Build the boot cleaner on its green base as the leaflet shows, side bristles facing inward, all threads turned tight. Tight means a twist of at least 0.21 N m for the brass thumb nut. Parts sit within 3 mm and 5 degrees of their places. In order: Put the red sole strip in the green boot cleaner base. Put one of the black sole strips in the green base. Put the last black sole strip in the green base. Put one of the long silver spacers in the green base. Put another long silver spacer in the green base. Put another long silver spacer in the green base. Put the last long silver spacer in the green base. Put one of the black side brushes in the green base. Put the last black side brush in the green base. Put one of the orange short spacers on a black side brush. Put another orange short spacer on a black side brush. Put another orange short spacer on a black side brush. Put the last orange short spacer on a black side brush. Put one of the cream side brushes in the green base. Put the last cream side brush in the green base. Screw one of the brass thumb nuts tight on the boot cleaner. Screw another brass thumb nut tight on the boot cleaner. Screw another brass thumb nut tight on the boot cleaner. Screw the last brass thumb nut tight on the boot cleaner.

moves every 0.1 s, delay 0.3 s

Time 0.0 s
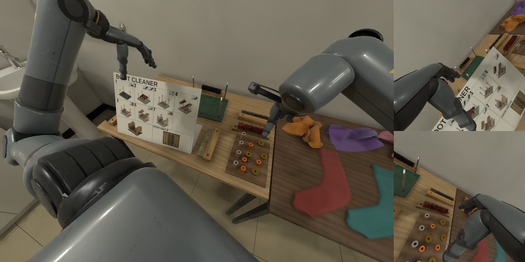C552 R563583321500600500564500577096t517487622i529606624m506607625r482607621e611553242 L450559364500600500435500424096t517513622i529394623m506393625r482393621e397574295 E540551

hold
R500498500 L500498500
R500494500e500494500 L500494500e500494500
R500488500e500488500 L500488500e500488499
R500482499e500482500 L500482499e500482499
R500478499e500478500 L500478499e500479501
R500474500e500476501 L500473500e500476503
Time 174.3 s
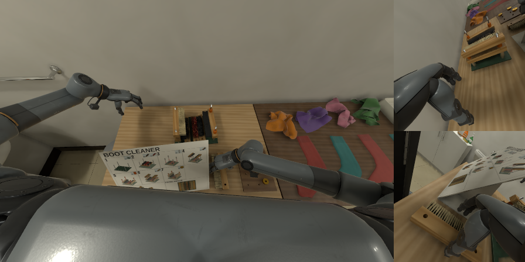C561 R532674291500600500400500492084t517497624i528597625m506597625r487540566e619587249 L417637361503600501415503448082t517502624i528404625m506404625r487459566e381561270 E504560

R500508500t500501500i500500499m500499500
Rt500504500i500499500m500498500
Rt500511500i500496501m500493500r500501498
Rt500500499i500498500m500499500r500500501
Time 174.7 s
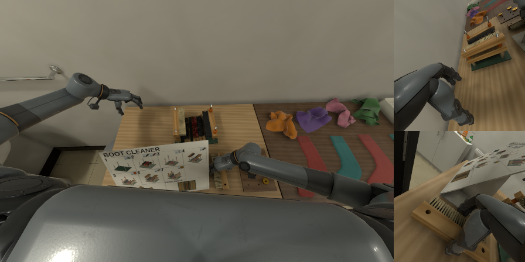C561 R532680291499600500400499493077t517501624i528595625m506594625r487540566e617589249 L417637361502600501415503448082t517502624i528404625m506404625r487459566e381561270 E504560

Rt500498499i500499499m500498500r500500501
Ri500499499m500495500
Rt500497500i500496500m500495500
Ri499494500m500495500
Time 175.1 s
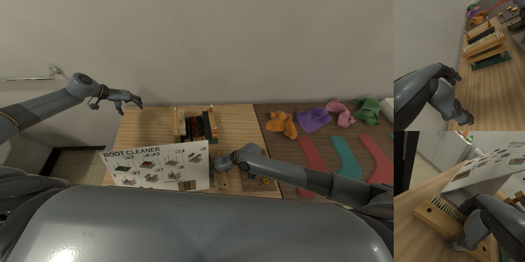C561 R532681291499600500400499493068t517506624i528592625m506590625r487540566e617590249 L417637361502600501415503448082t517502624i528404625m506404625r487459566e381561270 E504560

Rm500501500
Ri500496500
Ri500495500
Ri500495500
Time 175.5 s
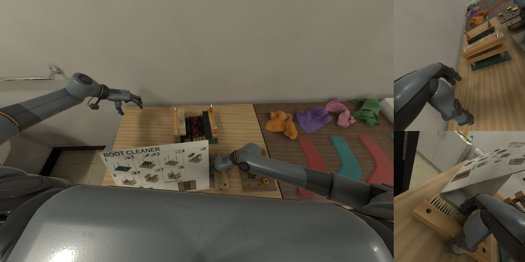C561 R532681291499600500400499493069t517501624i527588625m506586625r487540567e617590249 L417637361503600501415503448082t517502624i528404625m506404625r487459566e381561270 E504560

Rt500503500i500499500m500498500
Rt501516500i500495500m500492499r500500498
Rt501530498i499488499m500485498r500500497
Rt502539494i499481498m500482496
R500498500i498480497r500500497
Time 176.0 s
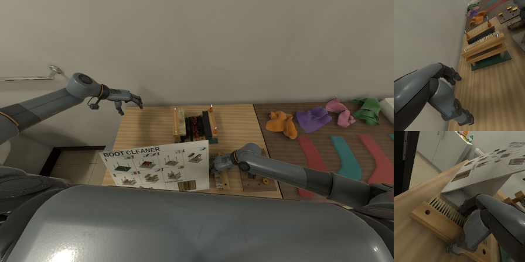C561 R532681291499600500400499493067t517502624i527583625m506588625r487540567e617590249 L417637361503600501415503448082t517502624i528404625m506404625r487459566e381561270 E504560

R500492500t503539493i498477497m500481496r500500497
R500483501t504538493
R500468502r500500497
R499456505t505539492
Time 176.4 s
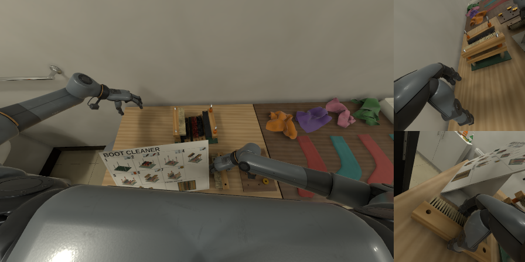C561 R532680291499600500400499493060t516507624i527583625m506584624r487540564e617590249 L417637361502600501415503448082t517502624i528404625m506404625r487459566e381561270 E504560

R498450511
R497448518i498479496r500501497
R495451525
R494455531500499500500
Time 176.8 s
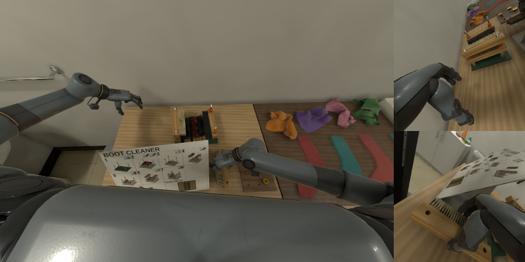C561 R532668292499600500400499493059t515507624i527582625m506583624r487540560e620584249 L417637361502600501415503448082t517502624i528404625m506404625r487459566e381561270 E504560

R493459538
R493462542r500502499
R492467545
R492471547500499500500
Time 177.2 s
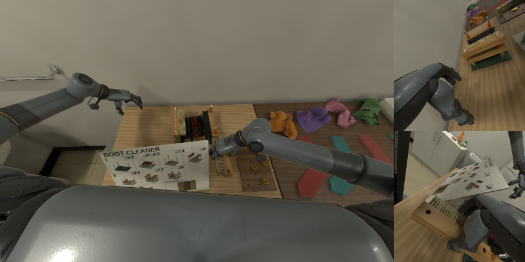C561 R530647302500600500400500492059t516507624i527583625m506583624r487541557e622576256 L417637361502600501415503448082t517502624i528404625m506404625r487459566e381561270 E504560

R491474548
R491476549
R492479550500499500500
R492485552
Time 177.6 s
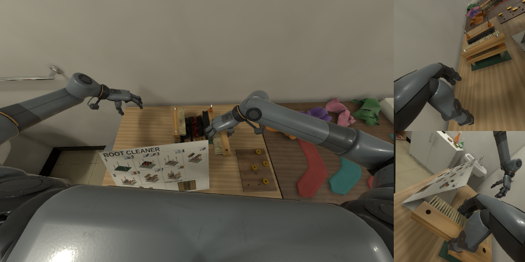C561 R527633321500600500400500491059t516507624i527583625m506583624r486543556e617575269 L417637361502600501415503448082t517502624i528404625m506404625r487459566e381561270 E504560

R491499551501499500500
R492513545
R495527531
R498534515
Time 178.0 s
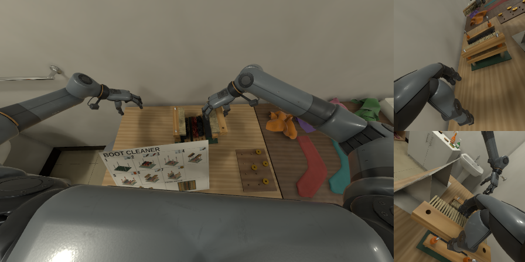C561 R523625343500600500401500490059t516507624i527583625m506583624r486543556e606575284 L417637361502600501415503448082t517502624i528404625m506404625r487459566e381561270 E504560

R500530504
R501519500t506539493e497504500
R501509499
hold
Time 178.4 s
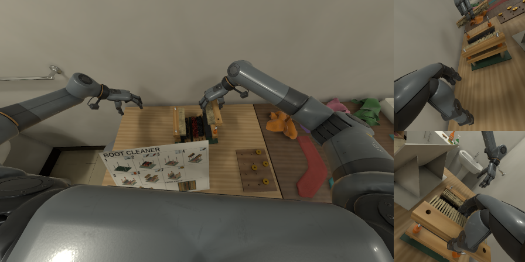C561 R521635357500600500401500489059t516507624i527583625m506583624r486543556e595578291 L417638361502600501415503448082t517502624i528404625m506404625r487459566e381561270 E504560

hold
hold
R500500499500499500500
R499502499500498499500t503540493
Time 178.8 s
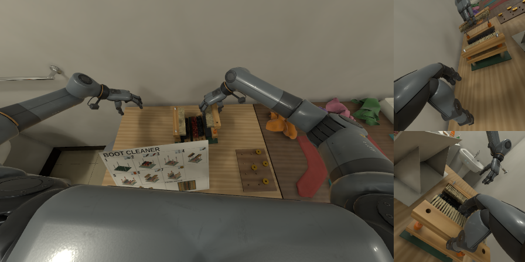C561 R521640358500600500401500489059t518506624i527582625m506582624r486543556e594580292 L417637361502600501415503448082t517502624i528404625m506404625r487459566e381561270 E504560

R498504499500498499500
R499505499
R500506500500499500500
R500505500
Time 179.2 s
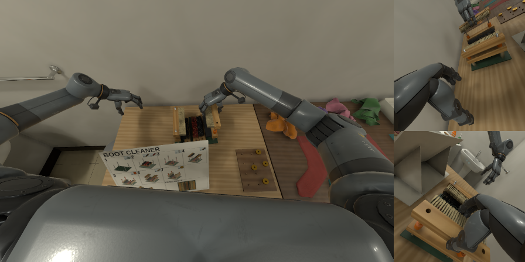C561 R520641357500600500401500487059t518506624i527582625m506582624r486543556e593580292 L417637361502600501415503448082t517502624i528404625m506404625r487459566e381561270 E504560

R500503499t502540492
hold
hold
hold
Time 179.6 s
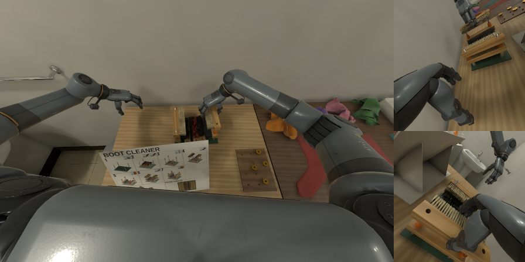C561 R520643357500600500401500486059t518506624i527582625m506582624r486543556e592581292 L417637361502600501415503448082t517502624i528404625m506404625r487459566e381561270 E504560

hold
R500501500
R500504500500501500500
R500510500
R500514499
R500510499
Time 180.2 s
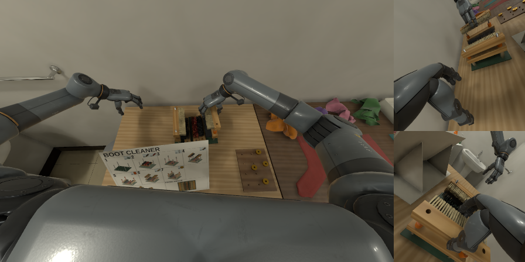C561 R520644357500600500401500486059t517506624i527582625m506582624r486543556e592581292 L417637361502600501415503448082t517502624i528404625m506404625r487459566e381561270 E504560

hold
hold
R500500501
hold
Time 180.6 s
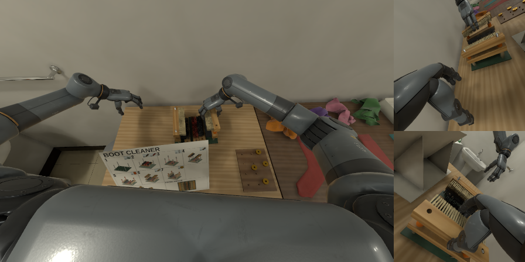C561 R520648357500600500401500487059t516506624i527582625m506582625r486543556e591583291 L417637361502600501415503448082t517502624i528404625m506404625r487459566e381561270 E504560

hold
R499500500
hold
R500500499
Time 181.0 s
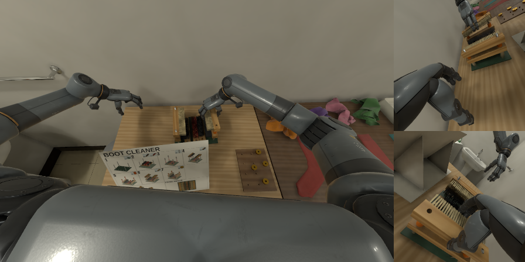C561 R520648357501600500401501487059t516506624i527582625m506582625r486543556e591583292 L417637361502600501415503448082t517502624i528404625m506404625r487459566e381561270 E504560

hold
R501498499
hold
R501499501
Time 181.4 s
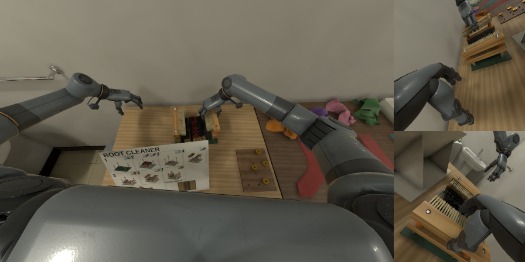C561 R520649357500600500401500487059t516506624i527582625m506582625r486543556e591583291 L417637361502600501415503448082t517502624i528404625m506404625r487459566e381561270 E504560

hold
R500499501
hold
R500499499
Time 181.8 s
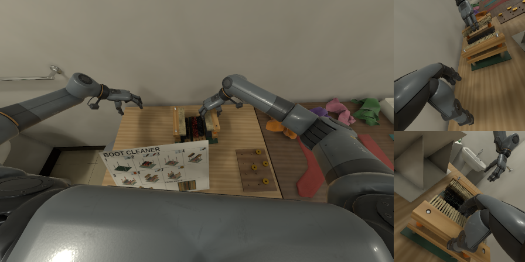C561 R520649357500600500401500487059t517506624i527582625m506583625r486543556e591583291 L417637361503600501415503448082t517502624i528404625m506404625r487459566e381561270 E504560

hold
hold
hold
hold
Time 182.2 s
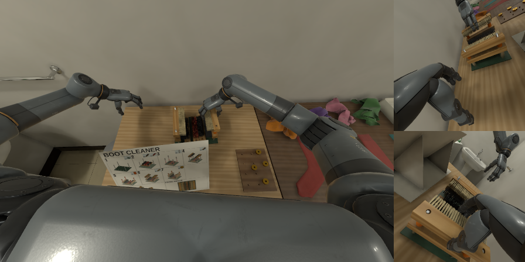C561 R520649357500600501401500487059t516506624i527582625m506582625r486543556e591583292 L417637361502600501415503448082t517502624i528404625m506404625r487459566e381561270 E504560

hold
R500499499
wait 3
R500504499
R500508499
R500510500
R500509500
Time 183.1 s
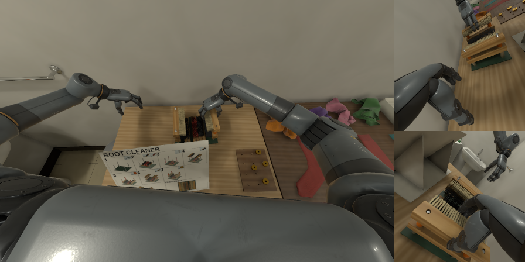C561 R520649357500600500401500487059t516506624i527582625m506582625r486543556e591583291 L417637361502600501415503448082t517502624i528404625m506404625r487459566e381561270 E504560

hold
hold
hold
hold
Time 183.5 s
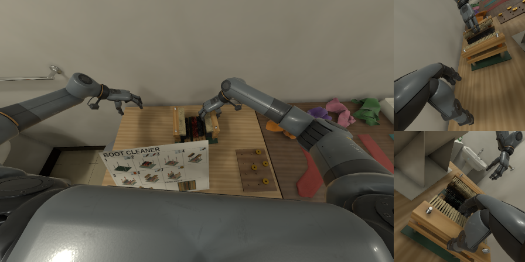C561 R520653357500600500401500487059t516506624i527582625m506582625r486543556e590584291 L417637361502600501415503448082t517502624i528404625m506404625r487459566e381561270 E504560

Rt502521498i499489499m500491498
Rt501500500i500499500m500499500
Rt500499500i500501500m500501500
R500498500t500499500i500502500m500502500
R500493500t500499500i500502500m500502500
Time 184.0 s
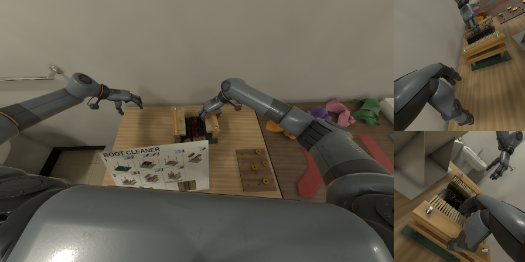C561 R520653357500600500401500487060t517506624i527583625m506583625r486543556e590584291 L417637361502600501415503448082t517502624i528404625m506404625r487459566e381561270 E504560

R501486498t500499500i500503500m500503500
R506476493500499500500t500494500i501508500m500508500r500498504
R512469487500498500500t500495500i501509500m500509500r500497506
R523473477500496500500t500497500r500498507e531487485
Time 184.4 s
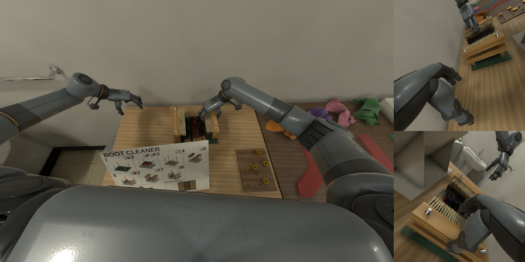C561 R520651357500600500401500487066t517503623i527585625m506585625r486543556e590584291 L417637361502600501415503448082t517502624i528404625m506404625r487459566e381561270 E504560

R531483468499495500500i500502500r500499506e536488477
R535494463499494500500t500501500r500500504e535491472
R535501462499494500500t500501500r500500503
R536505462499494500500
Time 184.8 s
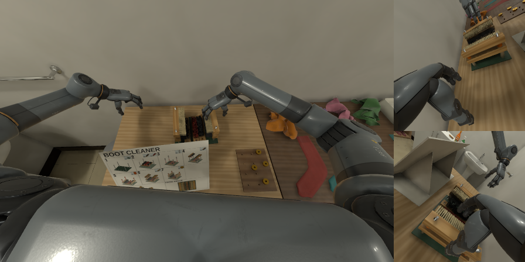C561 R527640350501600501401501483079t517498623i528594625m506594625r487540563e600580287 L417637361503600501415503448082t517502624i528404625m506404625r487459566e381561270 E504560

R536508462499494500500
R536509463499494500500
R535510463499494500500
R535511463499494500500
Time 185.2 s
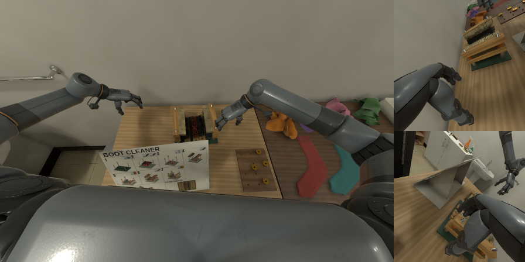C561 R542640333501600501403501475078t517499623i528594625m506594625r487540566e613576274 L417637361503600501415503448082t517502624i528404625m506404625r487459566e381561270 E504560

R535512463499494500500
R535514465500494500500e514481472
R534517465500494500500e511481475
R532522466499495500500
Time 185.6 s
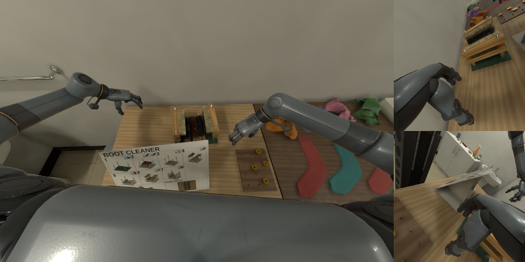C561 R557644317500600500406500466078t517499623i528594625m506594625r487540566e623571260 L417637361503600501415503448082t517502624i528404625m506404625r487459566e381561270 E504560

R530527468499495500500
R525535474500495500500
R520540480500496499500
R513540487
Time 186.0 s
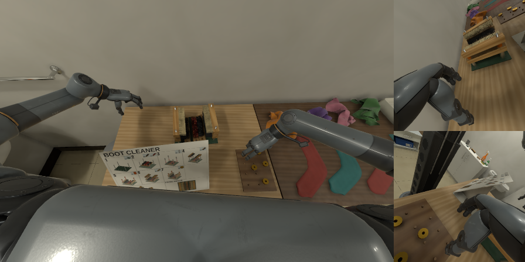C561 R572653303500600500409500459078t517499623i528594625m506594625r487540566e628564249 L417637361503600501415503448082t517502624i528404625m506404625r487459566e381561270 E504560

R506535493
R502526498
R500516499
R500507500
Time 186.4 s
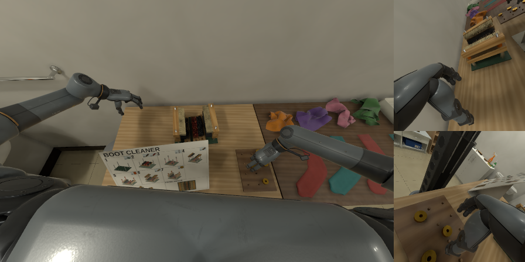C561 R579669295500600500411500455078t517499623i528594625m506594625r487540566e628568245 L417637361502600501415503448082t517502624i528404625m506404625r487459566e381561270 E504560

hold
hold
hold
R500503500t500506500i499494500m500494500
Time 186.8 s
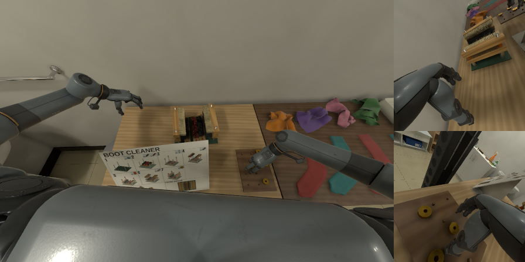C561 R579675295500600500411500455078t517499623i528594625m506594625r487540566e626573245 L417637361502600501415503448082t517502624i528404625m506404625r487459566e381561270 E504560

R500507500500499501500t500512500i499489500m500489500
R500509500t500512500i499488500m500488500
R500509501t500512500i499488500m500488500
R499508500t500501500i500499500m500499500
R500505500t501509499i500496499m500496499r500500499
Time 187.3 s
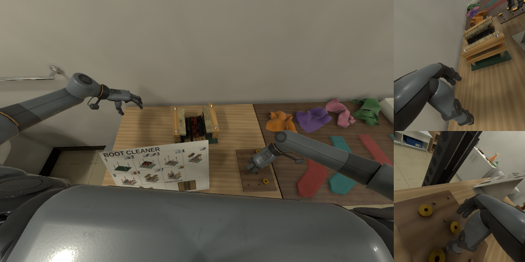C561 R579677295499600500411499454063t517506624i527586625m506587625r487540566e625574246 L417637361502600501415503448082t517502624i528404625m506404625r487459566e381561270 E504560

R500502500t500499500i500498500m500497500r500500501
Rt500504500i500495500m500495500
R500500500t500505500m500497500r500500501
Rt501520497i499491499m500492498r500500497
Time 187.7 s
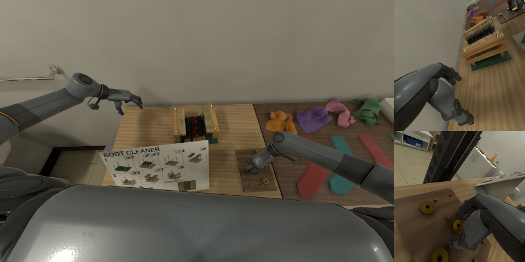C561 R579680295499600500411499454048t517515623i526579624m506580624r487540566e624577246 L417637361502600501415503448082t517502624i528404625m506404625r487459566e381561270 E504560

Rt500503500i500497500m500496500r500500499
Rt500502500i500496500m500496500
Rt499494501i500497500m500497501
Ri500496500m500496500r500500501
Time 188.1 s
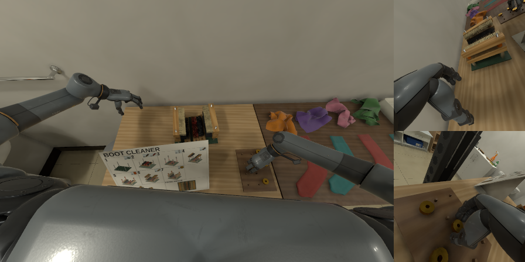C561 R579680295499600500411499454030t517526622i526572624m506573624r487540566e624577246 L417637361502600501415503448082t517502624i528404625m506404625r487459566e381561270 E504560

Ri500496500m500496500
Ri500496500m500496500
Ri500496500m500496500
Ri500496500m500496500
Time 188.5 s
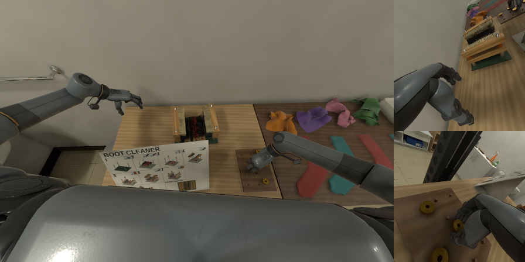C561 R579680295499600500411499454031t517521623i525569624m506569624r487540566e624577246 L417637361502600501415503448082t517502624i528404625m506404625r487459566e381561270 E504560

Ri500496500m500496500
Ri500496500m500496500
Ri500496500m500496500
Ri500501500m500495500
